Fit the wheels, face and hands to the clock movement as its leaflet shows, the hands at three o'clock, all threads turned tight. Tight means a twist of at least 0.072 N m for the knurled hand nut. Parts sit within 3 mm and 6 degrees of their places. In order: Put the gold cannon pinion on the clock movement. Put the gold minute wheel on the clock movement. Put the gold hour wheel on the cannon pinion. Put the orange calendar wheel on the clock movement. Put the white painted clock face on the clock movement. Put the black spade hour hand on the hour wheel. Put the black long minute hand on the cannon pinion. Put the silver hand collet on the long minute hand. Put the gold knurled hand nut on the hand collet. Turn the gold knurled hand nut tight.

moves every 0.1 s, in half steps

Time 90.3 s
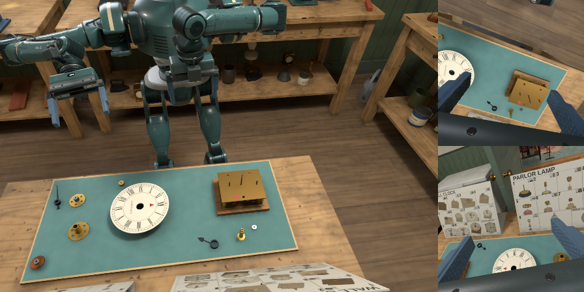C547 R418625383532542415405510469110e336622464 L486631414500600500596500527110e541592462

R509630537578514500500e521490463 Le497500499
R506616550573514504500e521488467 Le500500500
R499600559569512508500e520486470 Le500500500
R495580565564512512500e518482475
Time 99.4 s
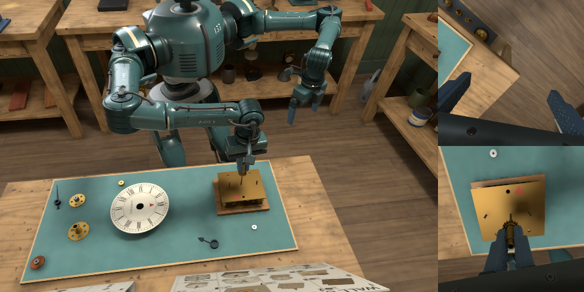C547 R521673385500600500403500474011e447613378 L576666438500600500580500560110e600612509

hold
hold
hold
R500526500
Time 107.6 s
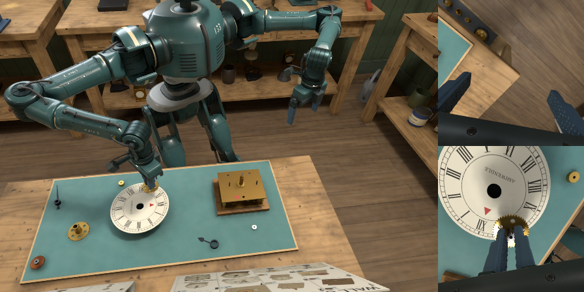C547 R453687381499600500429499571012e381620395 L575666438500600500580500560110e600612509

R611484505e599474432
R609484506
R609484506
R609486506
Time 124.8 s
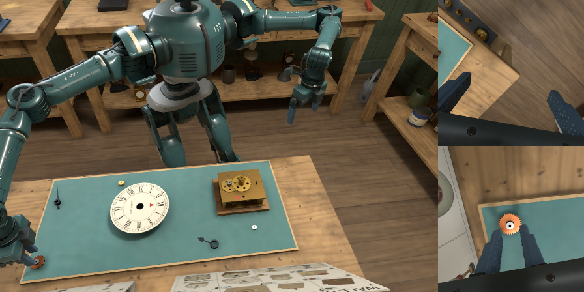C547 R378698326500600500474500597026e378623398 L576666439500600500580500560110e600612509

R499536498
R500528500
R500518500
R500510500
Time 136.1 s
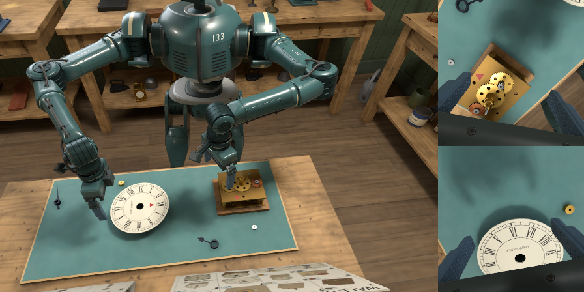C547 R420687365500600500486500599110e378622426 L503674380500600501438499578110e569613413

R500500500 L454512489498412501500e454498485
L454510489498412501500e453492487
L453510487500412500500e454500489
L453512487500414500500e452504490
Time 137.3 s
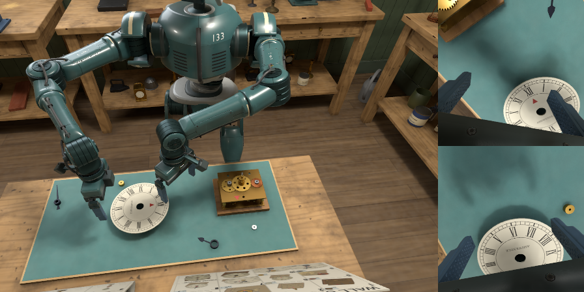C547 R420687365500600500486500599110e378621426 L474681373500600500441500419110e538615409

L459518489500416500500
L461518490500420500500
L469518494500434500500
L481516495498452501500
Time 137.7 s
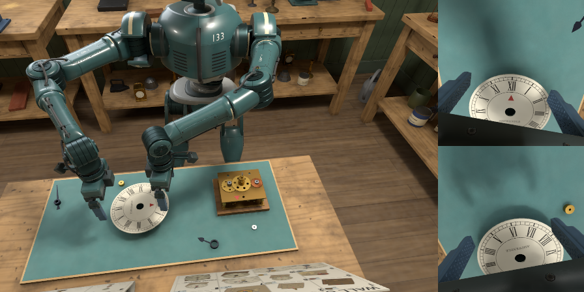C547 R420687365500600500486500599110e378621426 L466685371500600501497501400110e527618410

L492510497498474501500
hold
L500500500
hold
R500504500 L500502500
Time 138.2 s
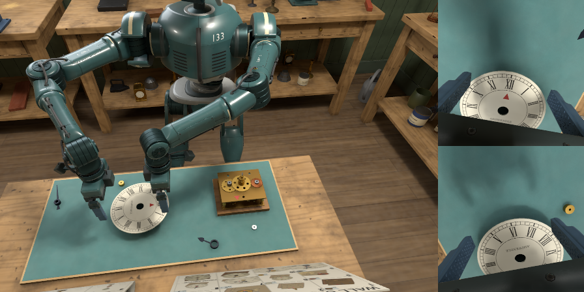C547 R420687365500600500486500599110e378621426 L464687371500600500514500401110e526619410

R502518499 L503518497
R502538499 L505540496
R502560499 L503562497501502502500
R499570498 L499572498
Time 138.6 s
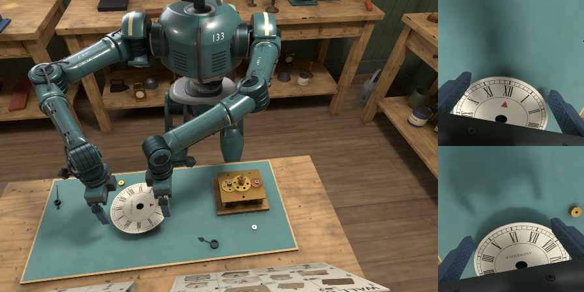C547 R421694364500600500486500599110e379625425 L465695370500600500513500401110e526623410

R500558500 L500560500500500500500
R500536500 L500538500
R500516500 L500516500
hold
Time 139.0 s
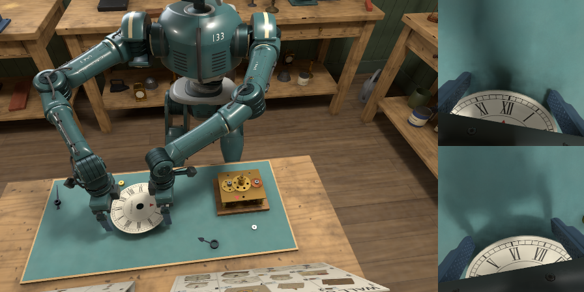C547 R421703364500600500486500599110e380629424 L465704370500600500513500401110e524629411

R500500500
R500498500500500500466 L500500500500500500466
hold
R500500500
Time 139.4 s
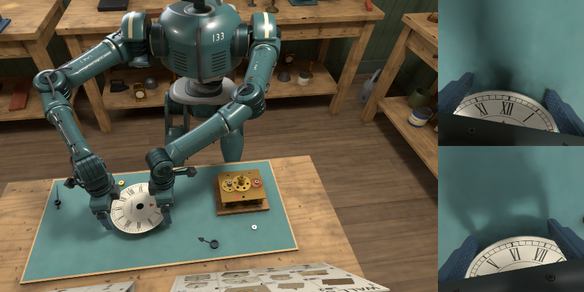C547 R420703364500600500486500599096e380629424 L465704370500600500513500401099e524629411

hold
hold
hold
hold
hold
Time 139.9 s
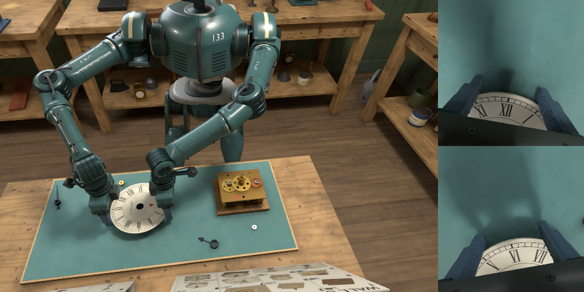C547 R420703364499600500487500599077e380629424 L465704370500600500513500401077e524629411

R517480510499508498500 L502480495501510502500
R533460521499518498500e494478502 L513460490501520502500
R554446529499528498500e499472498 L529446488499528503500
R569448540499534498500e506476493 L545446488499536503500
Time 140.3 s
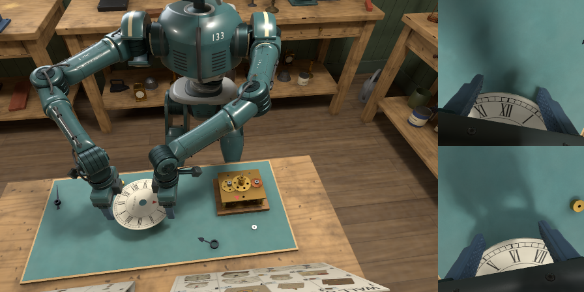C547 R424697368499600500499500600077e379625425 L470698368501600500501500400077e529625410

R581450544499538498500e511476489 L551448487499540503500
R586452544499538498500 L552452489501540502500
R589456545499538498500 L551458492502540504500
R592456543498538496500 L551458492502540504500
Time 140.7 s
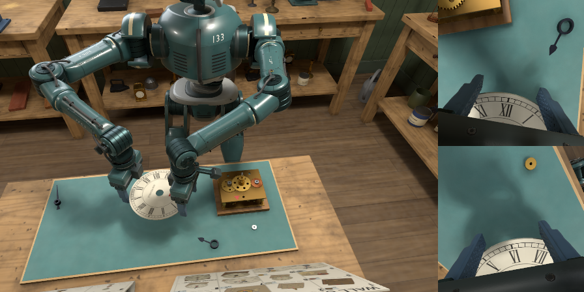C547 R439688377498600500528500596077e382621423 L483688364501600500473500404077e542619408

R596458542498538496500 L550460494502540504500
R595462540498536496500 L547464498501538502500
R587466535498532496500 L539470499501534502500
R574472525498526496500 L529476501503528503500
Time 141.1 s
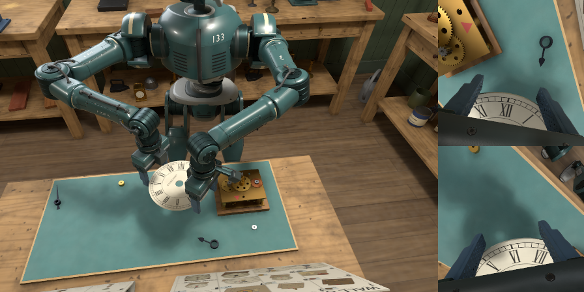C547 R456680386498600500552500585077e390618418 L496681362501600499448499414077e553615409

R558480519498520496500e538482482 L519482503503522503500
R546486511498514496500e529486486 L510486504503516501500e512488503
R530490505497508497500 L500492506503510501500
hold
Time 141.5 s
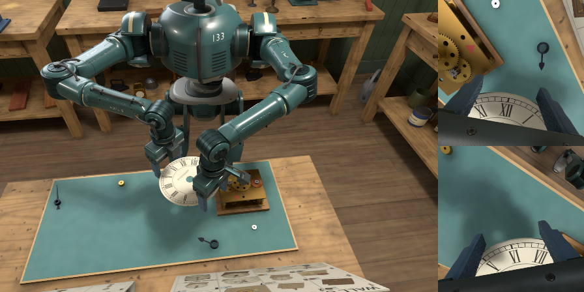C547 R465678390499600501562500578077e395616415 L501678361501600499438500421077e557613410

hold
L488498507
hold
R528492504497508499500 L499494507502510504500
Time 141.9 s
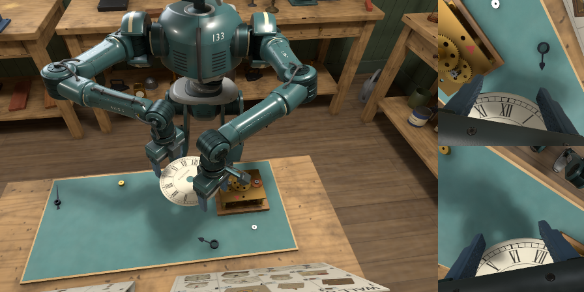C547 R465678390499600501563500578077e395616415 L501678361501600500438500422077e557613410

R555488516497520499500 L515492505502522504500
R587484526497532497500 L532488504503534501500
R607484533497542497500 L541488504503544501500
R616486533497546497500e600486475 L542488506503548501500
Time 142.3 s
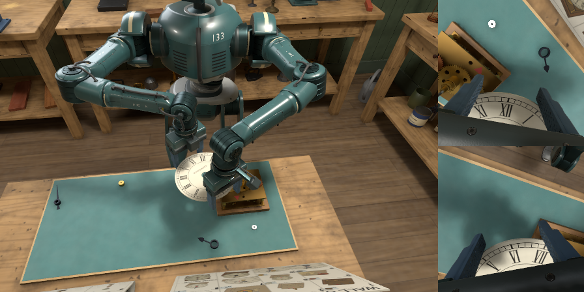C547 R482676397499600501580500559077e407615410 L510676360501600499420500440077e563612411

R622486531497546497500 L545490509503548501500
R622488527497546497500 L544492512503548501500
R621490525497546497500 L541494515503548501500
R615502521497546497500 L538504519504548500500
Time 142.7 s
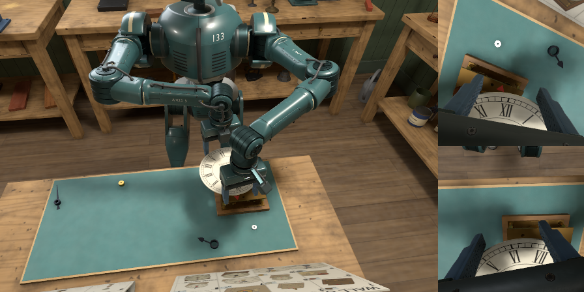C547 R507674405499600501596500529077e430614407 L521675361501600499404500471077e572612414

R607514516497542497500 L534518518504544500500
R572532506497530499500e569512510 L520536516504530500500
R533544497 L505548513503514501500
R507536491 L498538510
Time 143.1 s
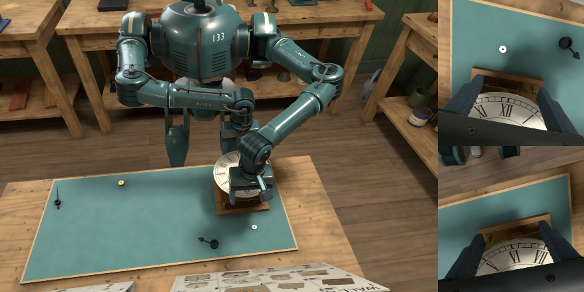C547 R519682408500600502599500511077e445617409 L525682362500600499401500489077e576615416

L495520509
hold
hold
R497514488 L494516507
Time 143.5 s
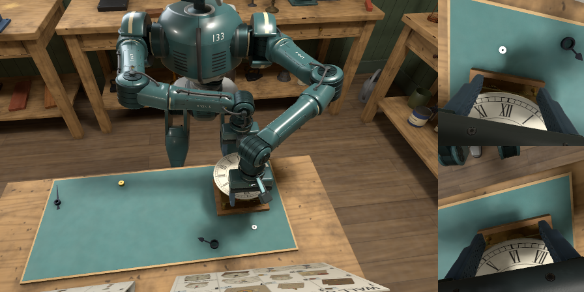C547 R519683407500600502599500511077e445618409 L525684362500600499401500488077e576617416

R497528488497500497500 L495530504
R497530488 L495530504
R498520490 L496522506
R499516492 L497516508
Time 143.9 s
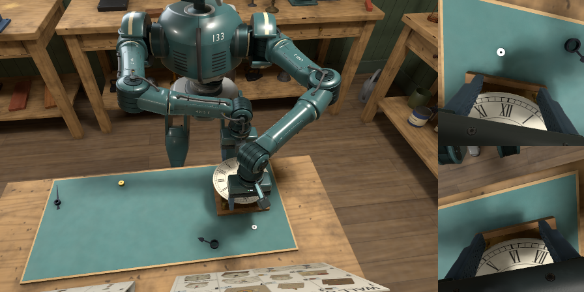C547 R519688407501600502599499512077e444621409 L525689362501600500401501488077e575619415

R499512492 L497516508
R498508490
hold
L498502505
hold
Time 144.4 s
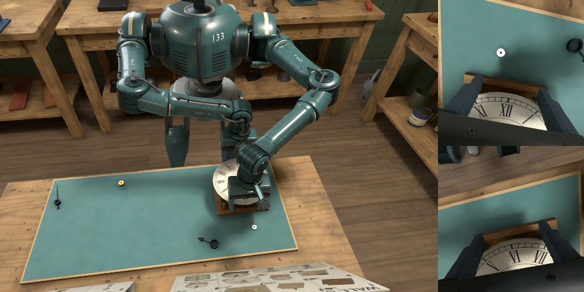C547 R519690407501600501599499512077e444622409 L525690362501600499401501488077e575620415

R499500492497500499513 L497502503502502499513
R497500499 L497500497
R498498510 L500500489
R498498512 L502498488
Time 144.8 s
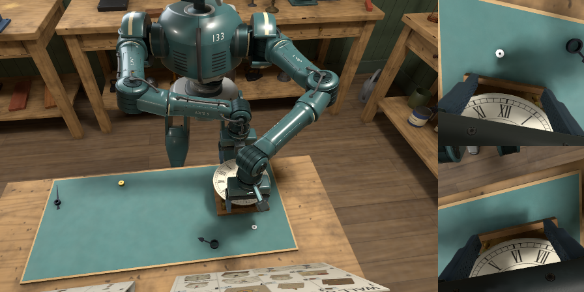C547 R518690408501600500599499512090e444622408 L525691361501600500401501489090e574620415

hold
hold
hold
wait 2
R500476500 L500476500
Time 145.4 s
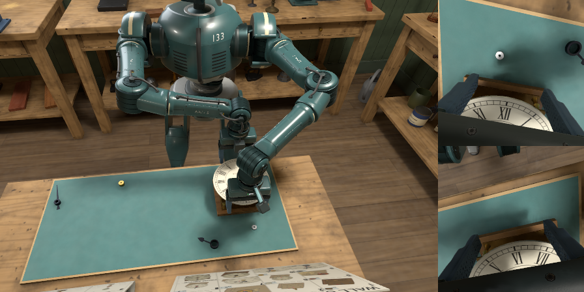C547 R518689408501600500599499512090e444622408 L525690360501600500401501489090e573620414

R502452499 L500452500
R501444502 L500444500
R501454502e503472501 L501454502
R500474500e503480501 L500474500
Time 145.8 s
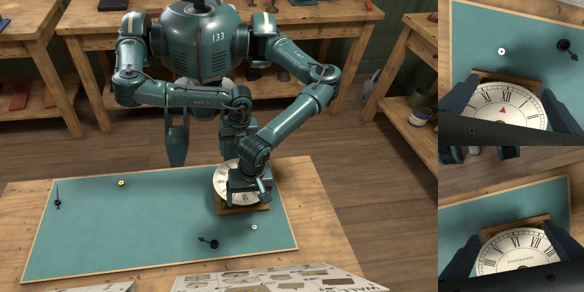C547 R518680408501600500599499512090e443617408 L525681360501600500401501489090e574616415

R500490500 L500490500
L500500500
hold
B500500501
B500504509
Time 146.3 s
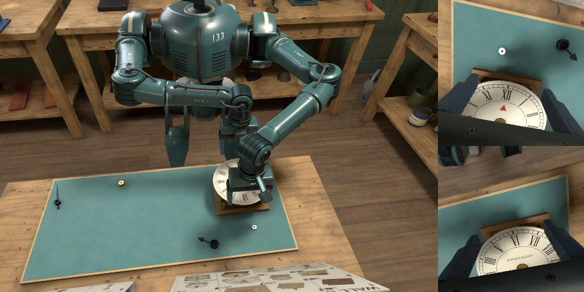C547 R519678408501600500599499512090e443616408 L525679360501600500401501489090e574615415

B501511523
B501519539
B501526552
B501531561
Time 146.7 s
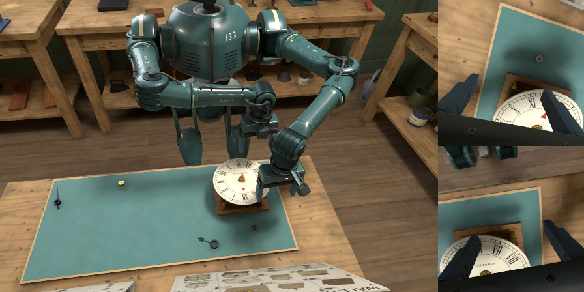C547 R538678413501600500597498524090e459616404 L550679366501600500403501477090e589615424

B501533567
B500532567
B500530563
B500526554
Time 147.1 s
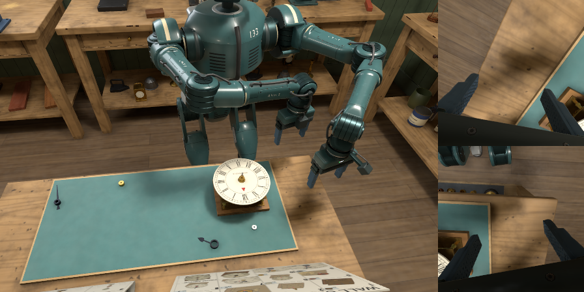C547 R564678424501600501591499540090e492616402 L584679380501600500408501460090e615615446

B501520541
B501512526
hold
hold
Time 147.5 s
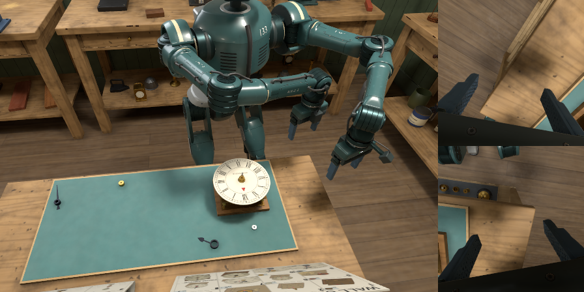C547 R576678430501600501588499548090e506616402 L600679388500600500412501453090e625615458

R494500496 L501496502 B500500500
R483498479500496500500 L511484515
R467496458500490500460 L524468531
R447492436500486500460 L531452541
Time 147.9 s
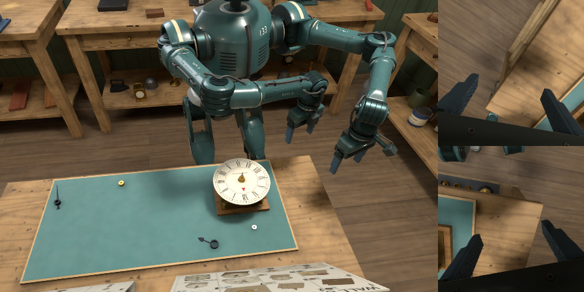C547 R571678424501600501585499552080e501616400 L603675393501600500412501453090e628613461

R433492424500484500460 L532446545
R431494419501484502466 L529454542
R432496420501484502500e419494473 L522466532501500502500
R432498420500484500500e422494479 L513482514
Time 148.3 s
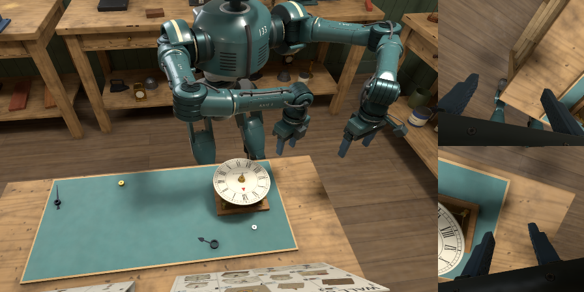C547 R556677407501600501578499562044e485615393 L608666400500600500412500452090e634609470

R431498419498484501500e421498483 L504494505500500500500
R431498419499484503500e424498489
R431500419501482502500
R433500418500482500500
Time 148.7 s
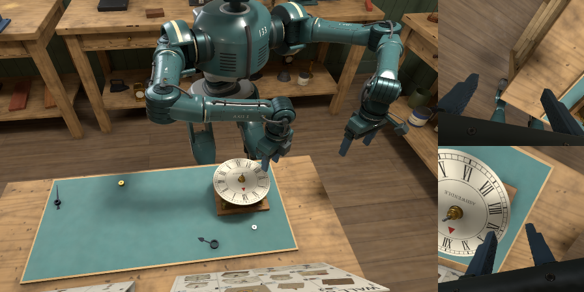C547 R541676390501600501570499572042e468615390 L609666400500600500412500452090e634609471

R431502419500484500500
R432504420500484500500
R432508420500484500500e451500503
R433510420499484503500
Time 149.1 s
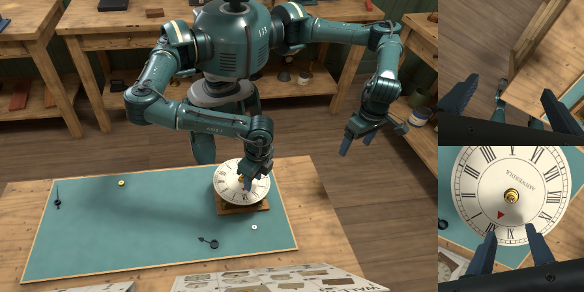C547 R529677375501600501562499578042e455617390 L609666400500600500412500453090e634609471

R433512418498484501500
R432516422500482500500
R432520420500482500500
R435528423498484501500
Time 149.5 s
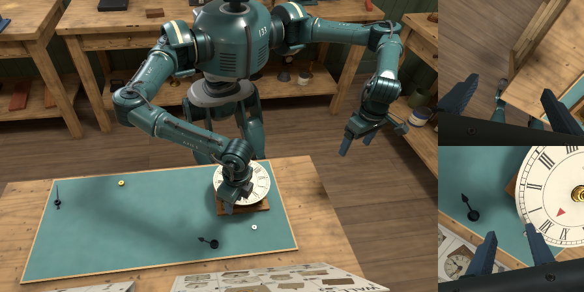C547 R512681356500600501550499586042e447619392 L609666400500600500412500453090e634609471

R436536425498484501500
R443548433500484500500e496516500
R452558444500484500500
R469556463498486501500
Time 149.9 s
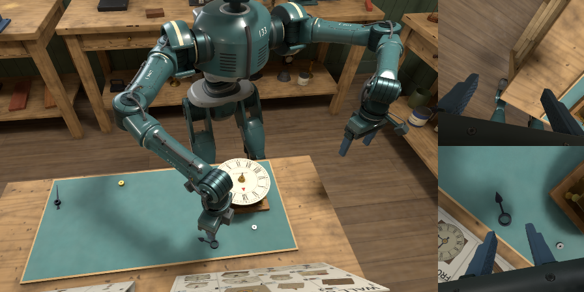C547 R502690344500600501541499591042e446623392 L609666400500600500412500453090e634609471

R484548483498490501500
R496528495
hold
hold
hold
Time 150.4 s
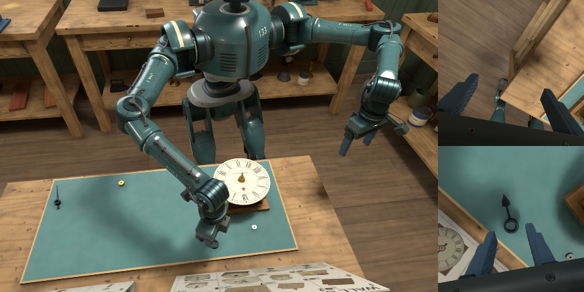C547 R500697342500600500537500593042e446627392 L609666400500600500412500453090e634609471

R506506498
R510518493500500500493
R509536496
R504548498
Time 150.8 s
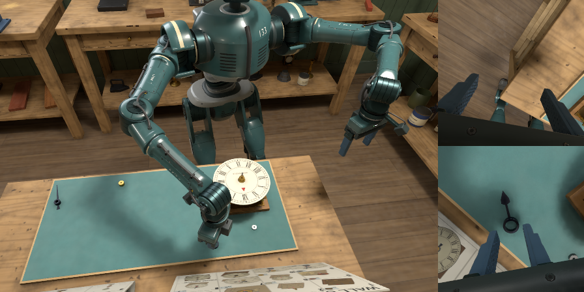C547 R501701341500600500537500593035e449629392 L609666400500600500412500453090e634609471

R500542500
R500524500
R500508500
R500502500
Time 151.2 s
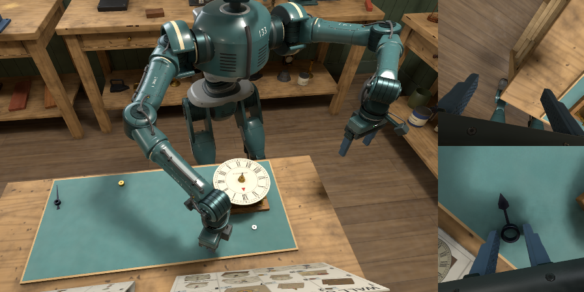C547 R501707341500600500537500593035e450632392 L609666400500600500412500453090e634609470

hold
R500500500500500500465
hold
hold
hold
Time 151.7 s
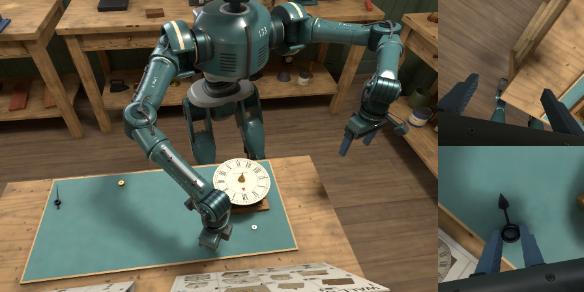C547 R501707341500600500537500593025e450632392 L609666400500600500412500453090e634609471

hold
hold
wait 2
R500472500500498500500
R502442504500494500500
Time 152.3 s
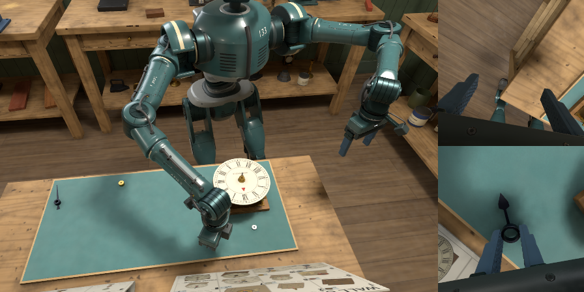C547 R501703341500600500536500593025e450631392 L609666400500600500412500453090e634609471

R510420519500488500500e479456502
R519416540500480500500e480454500
R530422555500476500500e482458503
R535434568501476502500
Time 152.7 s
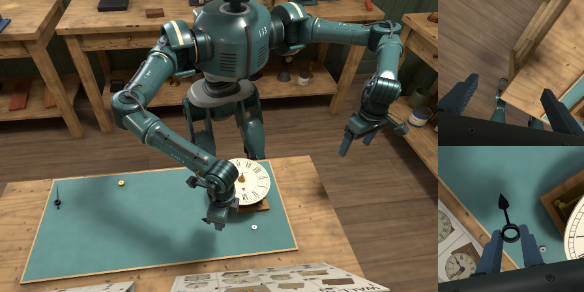C547 R506686350500600499522501597025e445622392 L609665400500600500412500453090e634609470

R541440576501476502500
R542450584503474501500
R545456585502474499500
R547462585502476499500
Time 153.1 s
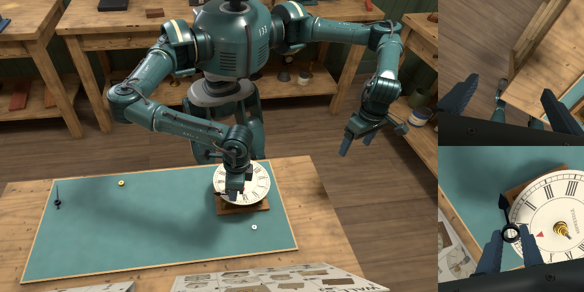C547 R515676367500600499504501600025e444617392 L609666400500600500412500453090e634609470

R547470586502476499500e518482497
R544478583502478499500e524482496
R535494568500482500500
R524506546500486500500
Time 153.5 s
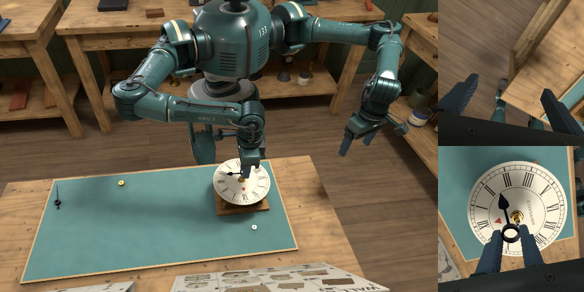C547 R523673383500600499489501599025e449614392 L609666400500600500412500453090e634609470

R512508523
R503504507
hold
hold
R490504498
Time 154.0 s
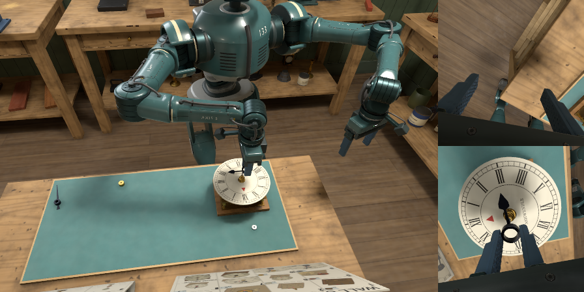C547 R524674385500600500487500599025e450615391 L609666400500600500412500453090e634609470

R484514498
R487532499
R496546500501498502500
R497540499
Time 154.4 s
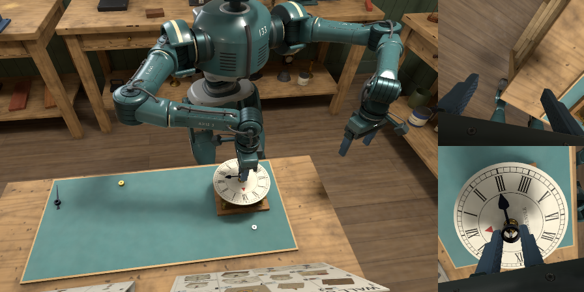C547 R522681385499600500487500599025e448618392 L609666400500600500412500453090e634609470

R500526500500500500500
R500516500
R500512500
R500508500
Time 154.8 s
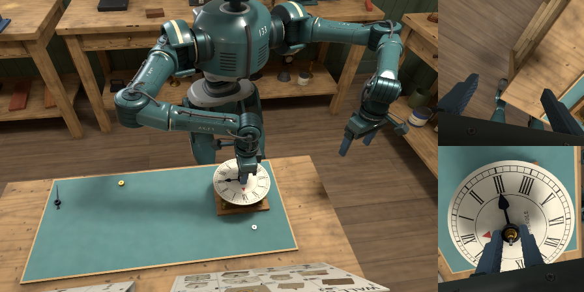C547 R522684385500600500487500599025e448620391 L609666400500600500412500453090e634609470

hold
hold
R500500500500500500510
hold
hold
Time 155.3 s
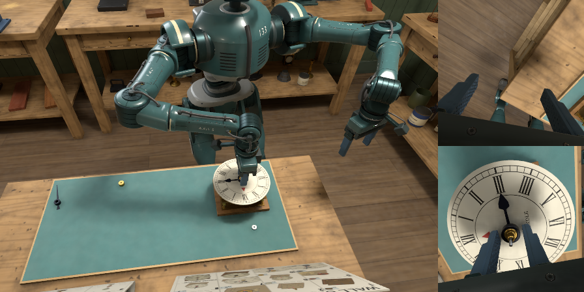C547 R522684385500600500487500599035e448620391 L609666400500600500412500453090e634609470

hold
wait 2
R478486499500506500500
R451472497500512500500
R422474494500520500500e425484523
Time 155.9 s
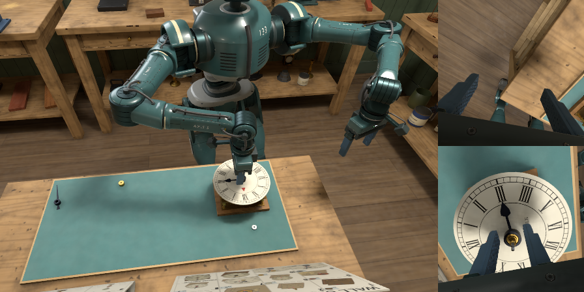C547 R517681384500600500491500600035e443619393 L609666400500600500412500453090e634609470

R401484492500524500500e404488534
R389490490502526499500e399494545
R388494491500526500500
R388500493501526502500
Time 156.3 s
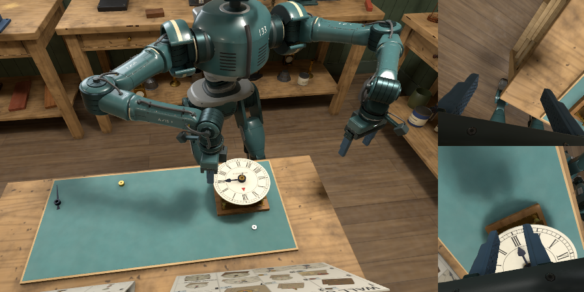C547 R495679383500600500510500600035e422617402 L609666400500600500412500453090e634609470

R388500491501526502500
R386502492501526502500
R388502493500526500500
R390504492500526500500
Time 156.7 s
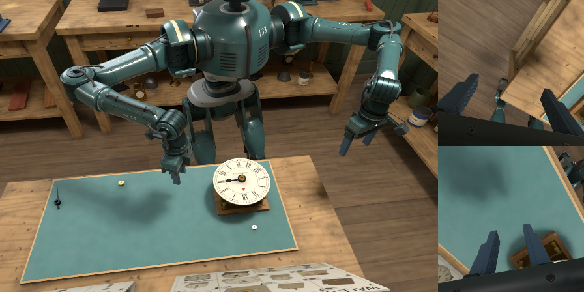C547 R471679381500600500529500596035e405620417 L609666400500600500412500453090e634609471

R388506491501526502500
R388506491501526502500
R388506491500526500500
R388508493500526500500
